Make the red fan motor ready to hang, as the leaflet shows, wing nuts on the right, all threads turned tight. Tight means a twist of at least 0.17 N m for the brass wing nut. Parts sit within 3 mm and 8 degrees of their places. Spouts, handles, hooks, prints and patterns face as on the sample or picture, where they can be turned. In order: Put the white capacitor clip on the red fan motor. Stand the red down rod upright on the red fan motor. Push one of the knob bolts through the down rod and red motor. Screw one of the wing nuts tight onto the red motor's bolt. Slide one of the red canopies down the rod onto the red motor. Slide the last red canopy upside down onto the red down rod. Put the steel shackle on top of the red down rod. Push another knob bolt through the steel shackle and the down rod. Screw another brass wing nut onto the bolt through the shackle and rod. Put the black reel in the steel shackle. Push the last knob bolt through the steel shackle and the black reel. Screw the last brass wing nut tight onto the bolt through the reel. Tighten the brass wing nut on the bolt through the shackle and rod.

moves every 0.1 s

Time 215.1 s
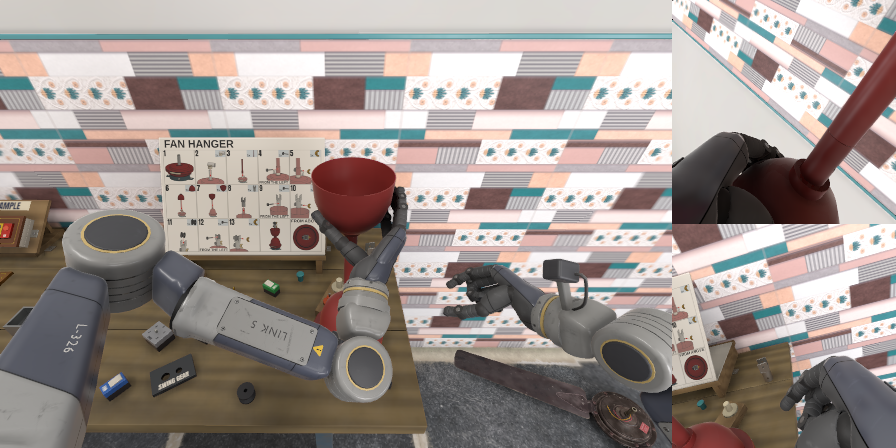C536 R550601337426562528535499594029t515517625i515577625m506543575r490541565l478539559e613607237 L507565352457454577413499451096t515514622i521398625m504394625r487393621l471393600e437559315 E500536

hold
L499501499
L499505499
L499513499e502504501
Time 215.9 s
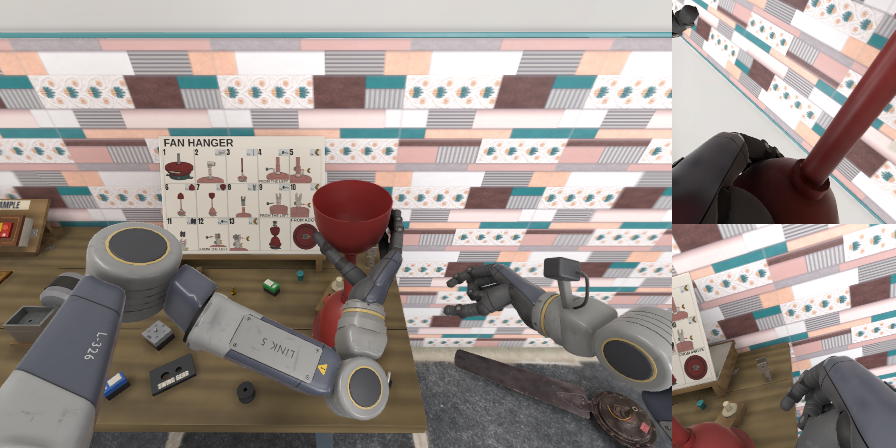C536 R550600337426562528535499594029t515517625i515577625m506543575r490541565l478539559e613606237 L507577352457454577413499451096t515514622i521398625m504394625r487393621l471393600e440565315 E500536

L499532499e503527498
L499532499e500532496
L499533499t495488502i498510502m502510502r502508502e497534494
L499533499e497534492
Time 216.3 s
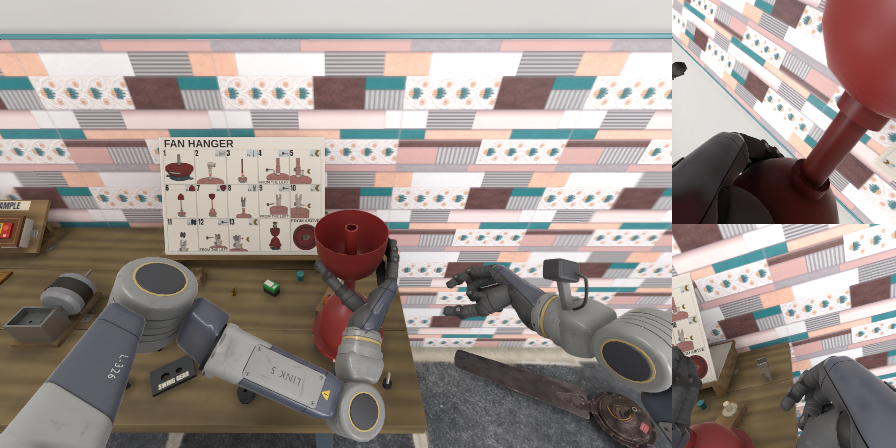C536 R550601337426562528535499594029t515517625i515577625m506543575r490541565l478539559e613607237 L507592352457454577413500451096t515514622i521398625m504394625r487393621l471393600e440579314 E500536

L499531499e497532491
L499526499e496527491
L499519499e498519493
L498511499
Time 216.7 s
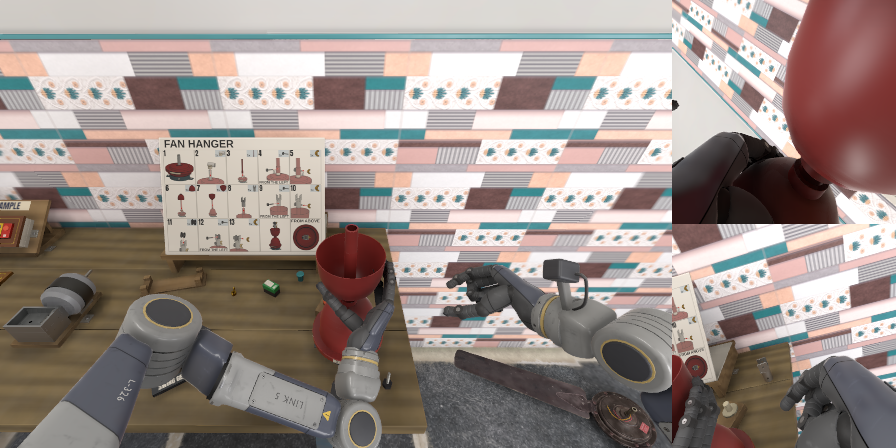C536 R550601337426562528535499594029t515517625i515577625m506543575r490541565l478539559e613607237 L507604352457454577413500451096t515513622i521397625m505394626r488392621l471393600e439591310 E500536

L499505499
L499501499
L499500499
hold
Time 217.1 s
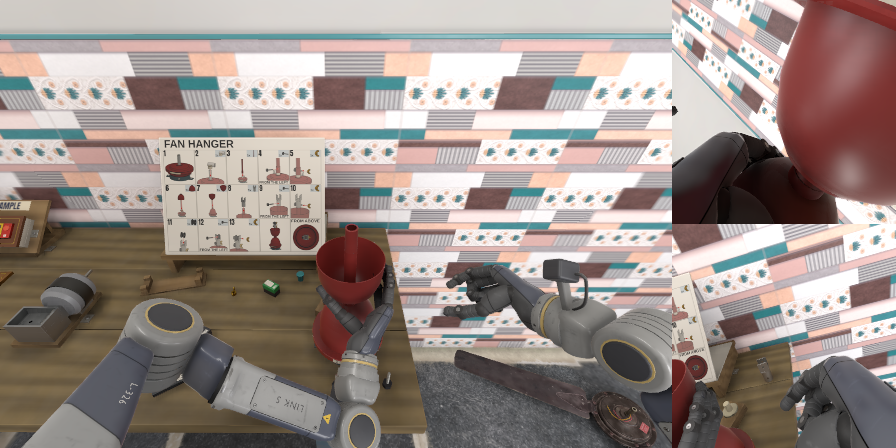C536 R550601337426562528535499594029t515517625i515577625m506543575r490541565l478539559e613607237 L507606352457454577413500451096t515513622i521397625m505393626r488392621l471393600e439592310 E500536

hold
Lt497489502m501511501
hold
Lt498491502i499508502m501509501r501508502
Lt499497501i500503501m500503501r500503501
Lt500501500i500499500m500499500r500499500
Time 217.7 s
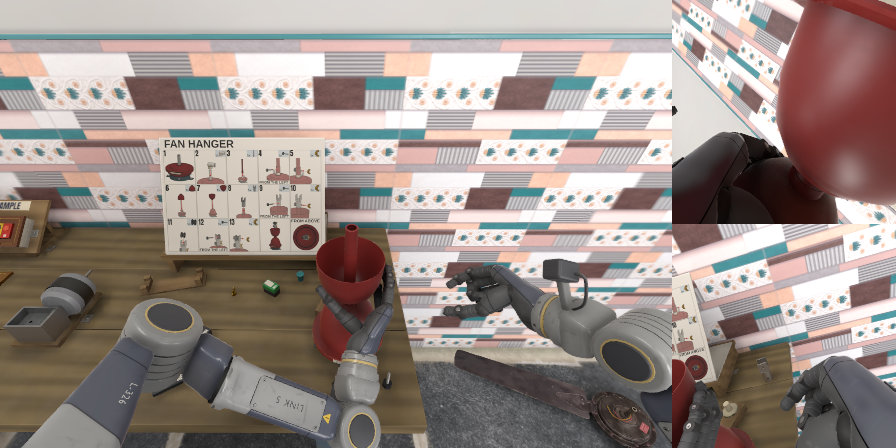C536 R550601337426562528535499594029t515517625i515577625m506543575r490541565l478539559e613607237 L507606352457454577413500451096t515515622i521397625m504393626r487391621l471393600e439592310 E500536

Lt500501500i500498500m500498499r500498499l500498499
L499500499t500501500i500498500m501497498r501497498l500496497
Lt500501500i500498499m501496497r501496497l500495497
Lt500506496i500489494m500489493r500490493l500492493
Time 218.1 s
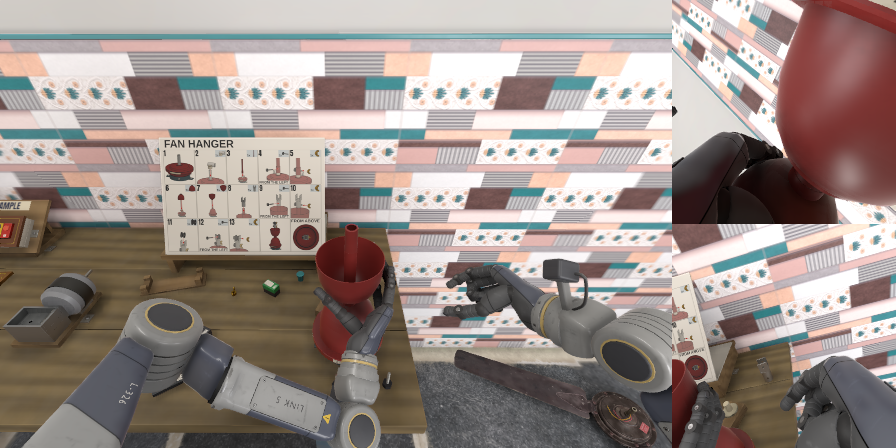C536 R550601337426562528535499594029t515517625i515577625m506543575r490541565l478539559e613607237 L507606352457454577413499451096t515520620i521393624m505389623r488388619l471389597e439592310 E500536

Lt500512492i500483488m499484489r500487490l498485485
Lt505515488i500480485m499489491r500486490l498488488
Lt498508494i500487490m500494495r500493495l499494494
Lt499501498i500498497m500499499r500499500l501501502
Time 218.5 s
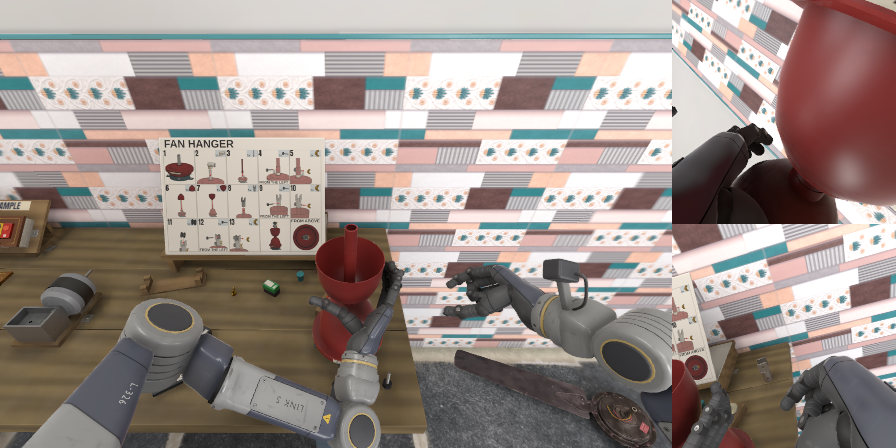C536 R550601337426562528535499594029t515517625i515577625m506543575r490541565l478539559e613607237 L507606352457454577413499451096t516533611i521373610m504376614r488374609l470376585e440592310 E500536

Lt498497502i500503502l502504505
Lt500497501
hold
hold
hold
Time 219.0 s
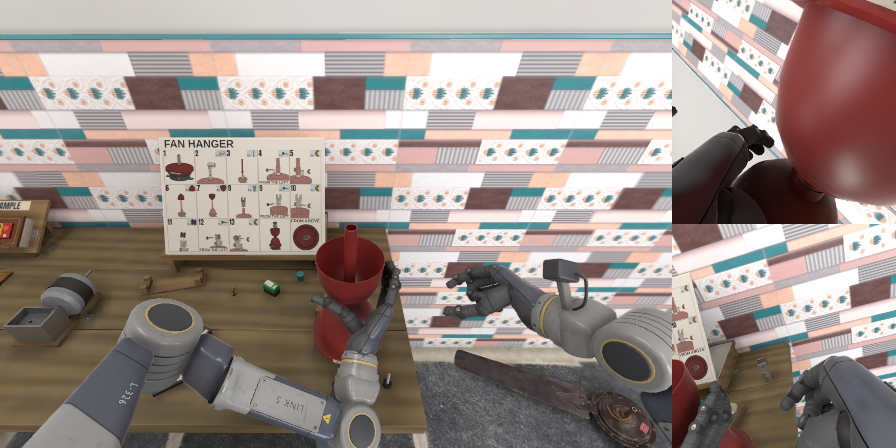C536 R550601337426562528535499594029t515517625i515577625m506543575r490541565l478539559e613607237 L507606352457454577413499451096t515530612i521377613m504376614r488376611l471381590e439592310 E500536

hold
L500499497
L502499495
L503500492
L505500489
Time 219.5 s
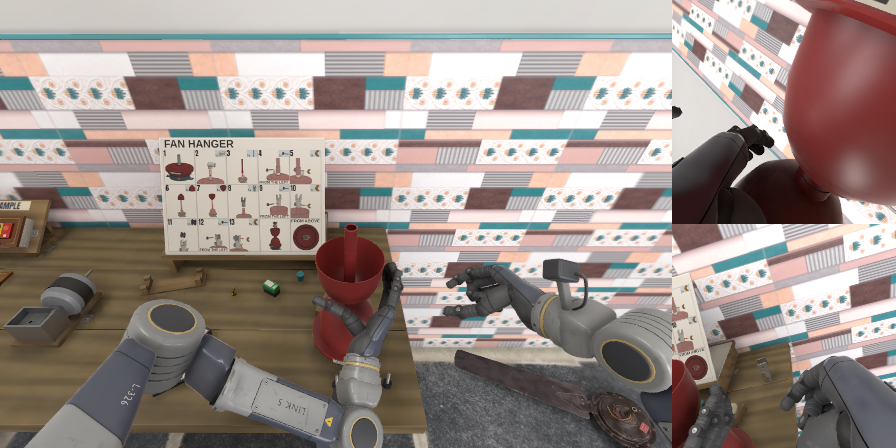C536 R550601337426562528535499594029t515517625i515577625m506543575r490541565l478539559e613607237 L508606350457454577413499451096t515530612i521377613m504376614r488376611l471381590e441593309 E500536

L509499482e506514494
L513499474e506525488
L517499468e510529485
L519499465e514530483
